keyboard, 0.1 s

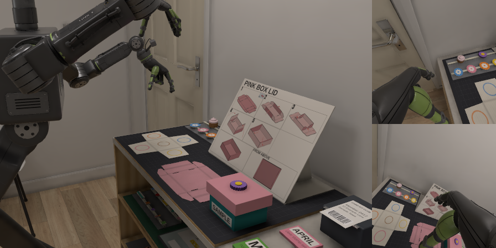R -89 117 1290, 0 100 0, 96 0 26, 96, tips 15 -12 123, 21 106 124, 4 106 125, -13 107 122, -28 104 102. L -110 387 1633, 7 90 -42, -79 -21 -58, 96, tips 15 12 123, 23 -106 124, 6 -106 125, -10 -40 66, -21 -39 59. Base. Camera 1362, 0 32 95, 100 0 0

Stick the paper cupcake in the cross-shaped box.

L> d15 f6 s9 i1 e1
